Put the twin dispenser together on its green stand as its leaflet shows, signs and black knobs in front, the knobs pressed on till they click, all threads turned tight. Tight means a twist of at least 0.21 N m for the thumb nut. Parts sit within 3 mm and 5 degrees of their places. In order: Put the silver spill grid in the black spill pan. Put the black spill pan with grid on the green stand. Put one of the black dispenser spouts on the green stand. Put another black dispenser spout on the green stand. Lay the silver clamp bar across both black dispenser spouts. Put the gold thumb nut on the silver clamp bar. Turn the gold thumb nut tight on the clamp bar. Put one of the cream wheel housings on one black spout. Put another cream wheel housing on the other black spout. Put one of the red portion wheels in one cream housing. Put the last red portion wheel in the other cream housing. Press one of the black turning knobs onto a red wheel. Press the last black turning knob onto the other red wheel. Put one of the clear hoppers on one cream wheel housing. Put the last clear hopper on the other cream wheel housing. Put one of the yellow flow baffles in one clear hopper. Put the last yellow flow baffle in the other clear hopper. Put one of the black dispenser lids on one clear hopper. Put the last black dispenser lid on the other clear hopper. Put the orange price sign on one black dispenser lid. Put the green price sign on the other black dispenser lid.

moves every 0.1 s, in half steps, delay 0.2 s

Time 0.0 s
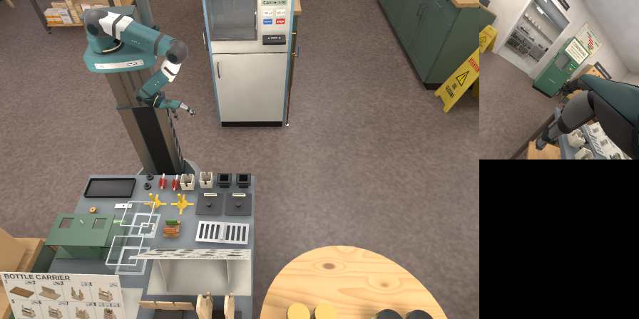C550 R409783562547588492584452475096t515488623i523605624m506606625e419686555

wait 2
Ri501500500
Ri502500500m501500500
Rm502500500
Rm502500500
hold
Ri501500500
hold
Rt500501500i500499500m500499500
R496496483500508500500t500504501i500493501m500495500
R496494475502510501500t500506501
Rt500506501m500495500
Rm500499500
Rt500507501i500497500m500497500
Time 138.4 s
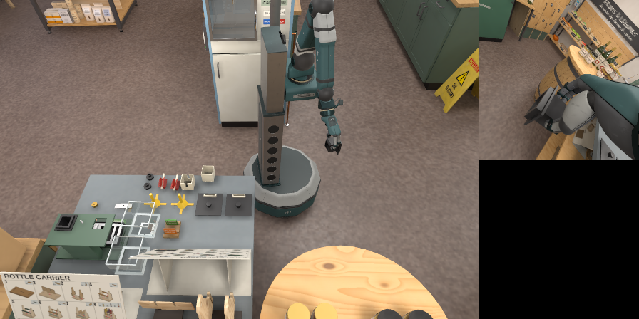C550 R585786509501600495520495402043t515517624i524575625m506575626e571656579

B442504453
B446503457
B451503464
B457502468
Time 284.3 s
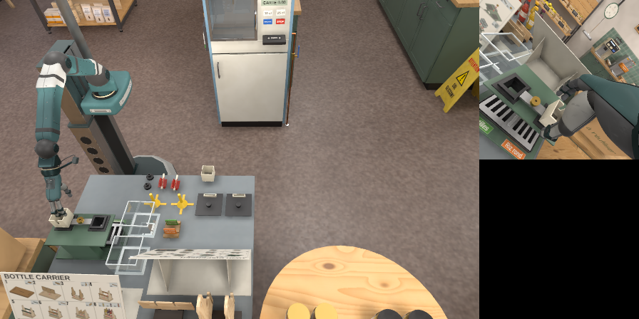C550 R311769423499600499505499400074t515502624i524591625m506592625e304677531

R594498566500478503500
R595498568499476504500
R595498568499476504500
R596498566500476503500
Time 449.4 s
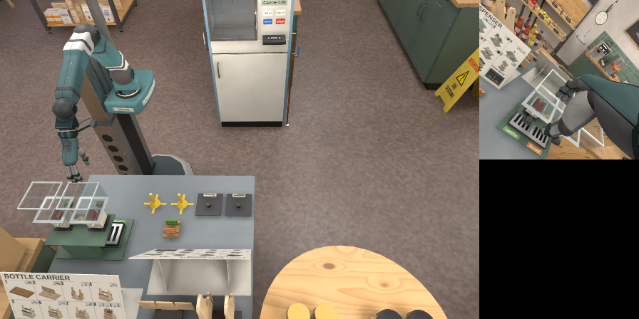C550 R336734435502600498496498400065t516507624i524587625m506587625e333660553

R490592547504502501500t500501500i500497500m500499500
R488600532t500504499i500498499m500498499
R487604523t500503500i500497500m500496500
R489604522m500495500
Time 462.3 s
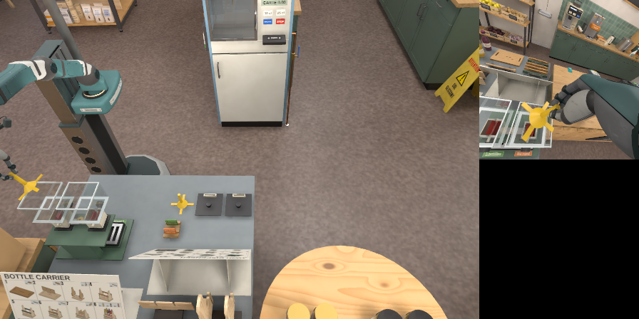C550 R291710415531595498458512410006t515538625i524559625m506558626e287682529

hold
hold
hold
hold
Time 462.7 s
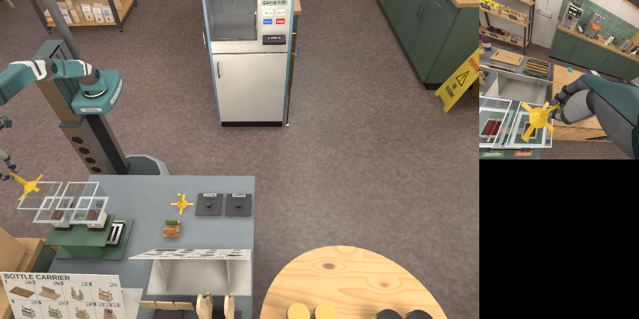C550 R291710415530595498458512410006t515538625i524559625m506558626e287682529

hold
R506522502500498500500
R511542502
R510534504500498500500
R504512501
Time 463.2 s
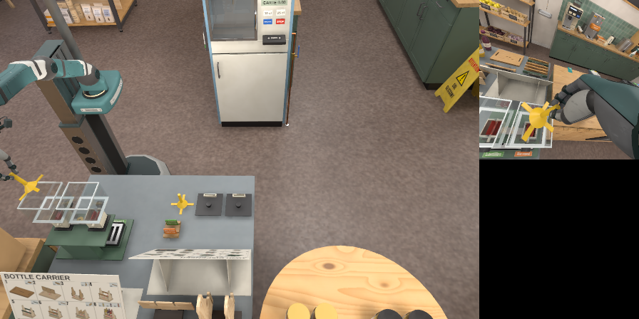C550 R292711415530595498458512410006t515538625i524559625m506558626e287681529

hold
R500502500
hold
hold
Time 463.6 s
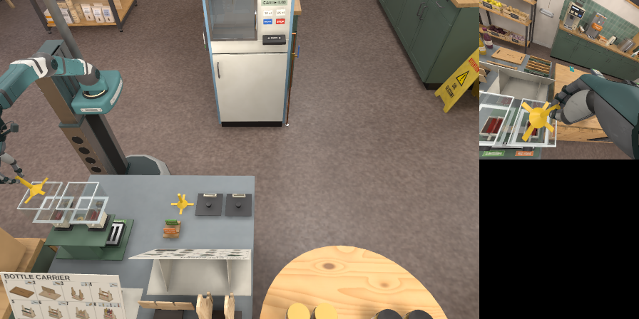C550 R293715415530595498459512410006t515538625i524559625m506558626e287680531

hold
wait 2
R496516502
R495536503
R496552502498502499500
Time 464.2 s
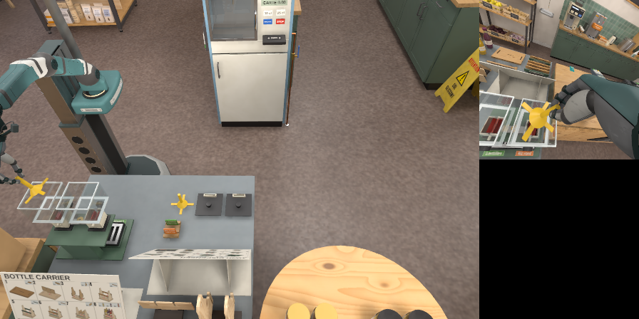C550 R293716415530595499459512410006t515538625i524559625m506558626e287680531

R498558499497500500500
R503558500499494504500
R506552500498488509500
R510540498497478513500
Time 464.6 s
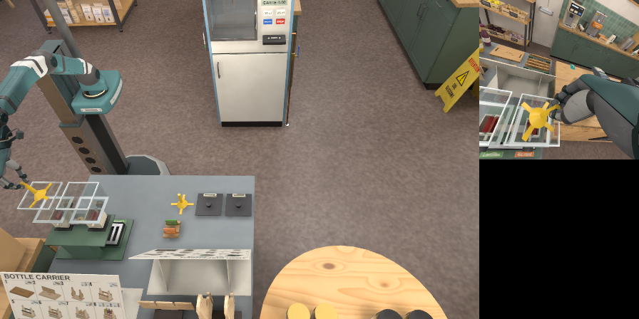C550 R293724415530595498458511410006t515538625i524559625m506558626e287678533

R514530499495472517500
R517528499496468520500
R518530500494468522500
R517530502493468520500
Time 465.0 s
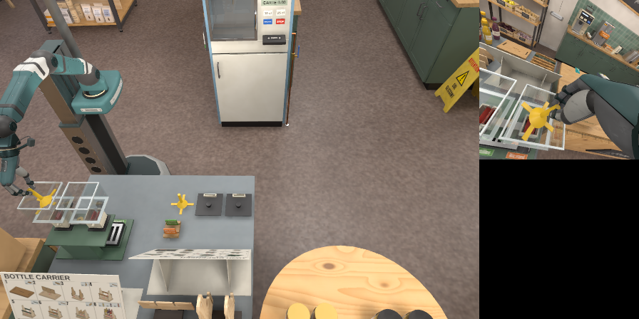C550 R294734415522598499471506405006t515538625i524559625m506558626e288678532

R519530503493470520500
R516528503495474517500
R511526502497480513500
R507518501498488509500
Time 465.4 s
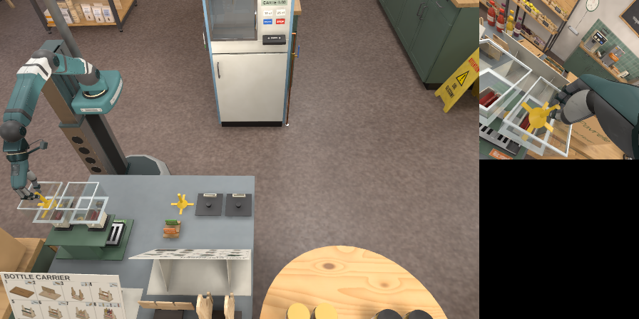C550 R297741415507600498493499400006t515538625i524559625m506558626e290677533

hold
Rm500495498
hold
hold
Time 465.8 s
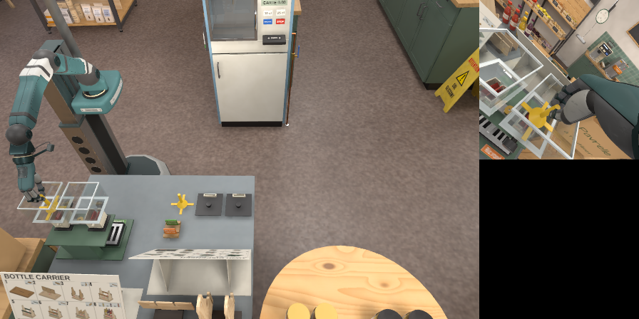C550 R298745415501600497503497400006t515538625i524559625m506558626e290678533

hold
hold
R499498502
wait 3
R501508498
R501514498
R501512498
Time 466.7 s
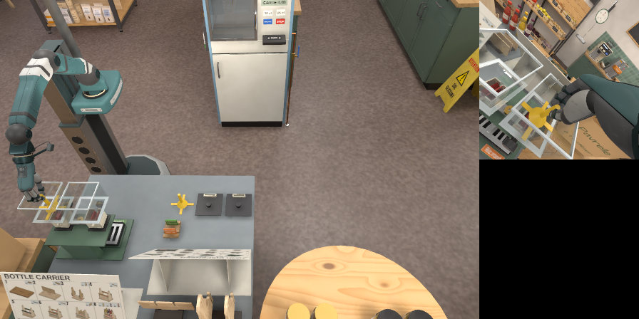C550 R298744415501600497503497400006t515538625i524559625m507558626e290677533

hold
R502500501
hold
Rt500506498i500497499m500496498
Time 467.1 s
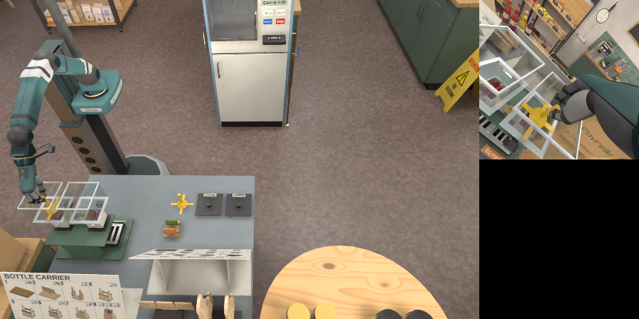C550 R298746415501600497503497400006t515538625i524559625m507558626e290678532

Rt500502500i500499500m500499500
Rt500499500i500501500m500501500
Rt500497500i500504500m500504500
Rt500495500i500505500m500505500
Rt500489499i500510499m500510499
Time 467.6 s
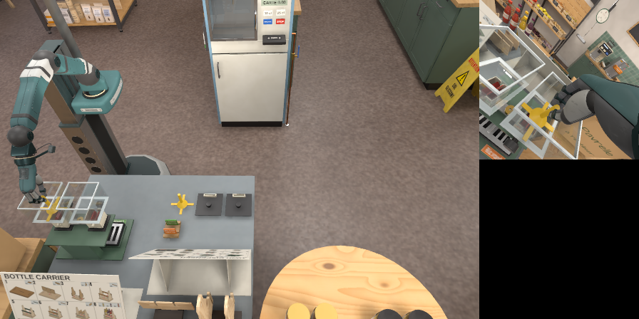C550 R299746415501600497503497400008t515536625i524560626m507558626e290678532

Rt500492500i500505500m500507500
Ri500502500
R500494500t500499500m499500500
R500464500m500499499
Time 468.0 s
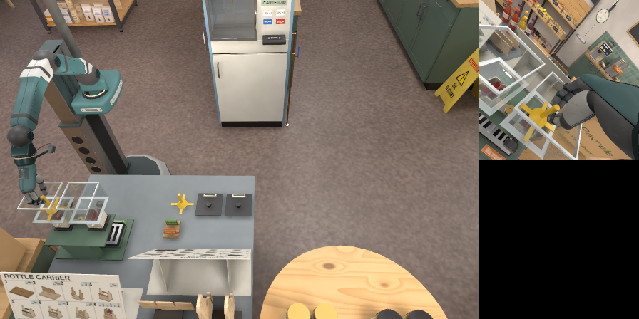C550 R299746415501600497503497400025t515528625i524568625m507567625e290678532

R499434504t500498499i500501500m500501499
R498428530t500498500m500501500
R497442561
R496464587
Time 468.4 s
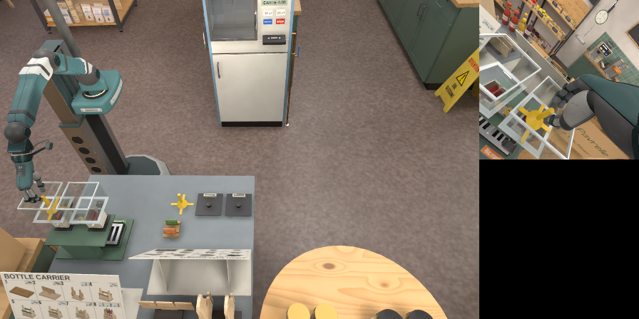C550 R298740415501600497503497400026t515526624i524568625m506567625e290677533

R492486600
R488518596503502500500
R484548585
R482574569503502500500
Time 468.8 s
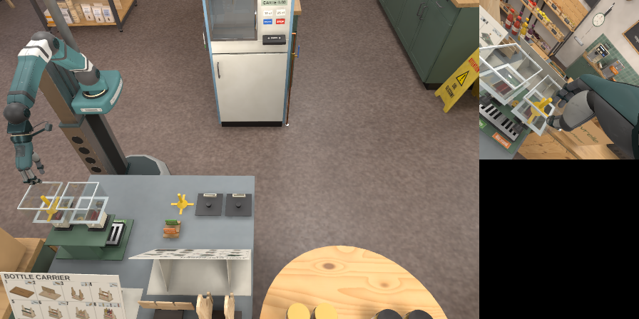C550 R297732431501600496502496400029t515525625i524569625m506569625e290664549

R480588557503502500500
R479592551504504501500
R478594550
R479594551503504500500
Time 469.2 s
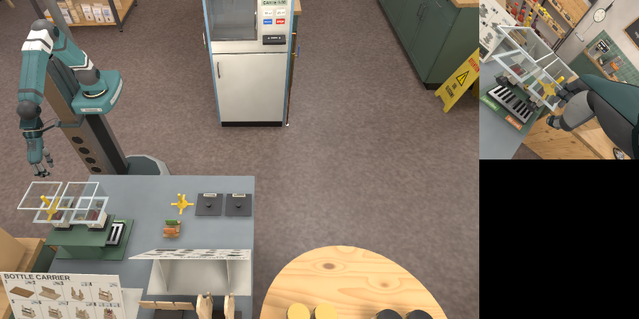C550 R294745446501600497501497400029t515525625i524569625m506569625e289659558

R480594549
R483594541502502501500
R484600534502502501500
R490604523
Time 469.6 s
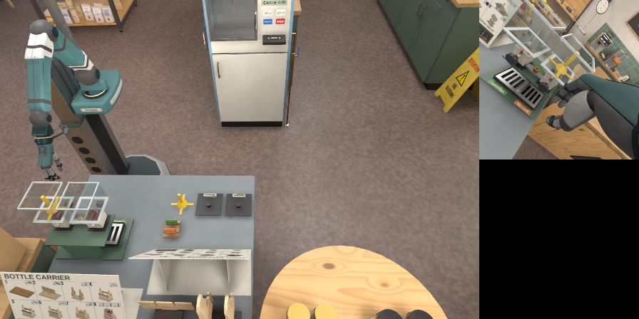C550 R290764457500600499498499400029t515525625i524569625m506569625e288659557

R494606513
R498606506
R499600502
R499564502
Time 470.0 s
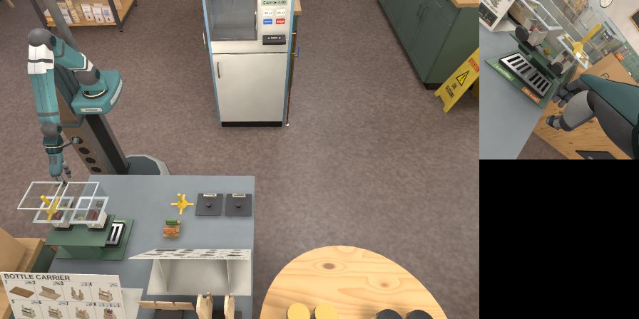C550 R288785462500600500497500400029t515525625i524569625m506568625e287665547

hold
hold
R502498501
hold
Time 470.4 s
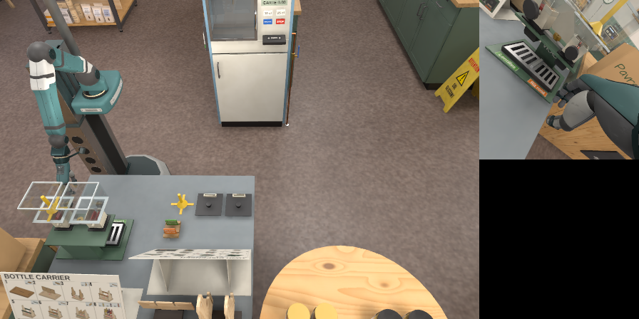C550 R287799462500600500497500400029t515525625i524569625m506568625e286672538

B504500500
B512500500
B522500500
B530500500
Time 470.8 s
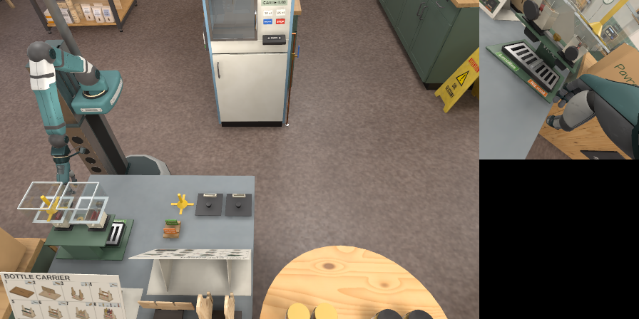C550 R288799462500600500497500400029t515525625i524569625m506568625e287672538

B538500500
B546500500
B553500500
B560500500
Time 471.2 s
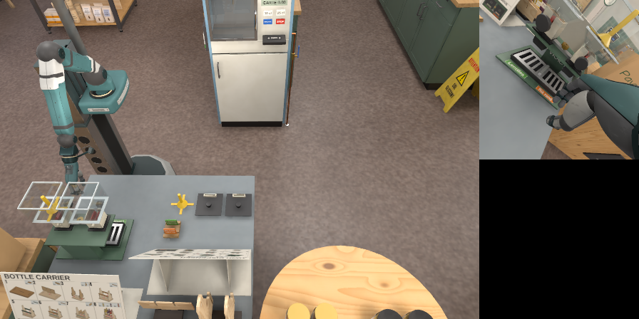C550 R299799462500600500497500400029t515525625i524569625m506568625e298672538

B564500500
B569500501
B571500501
B574500501
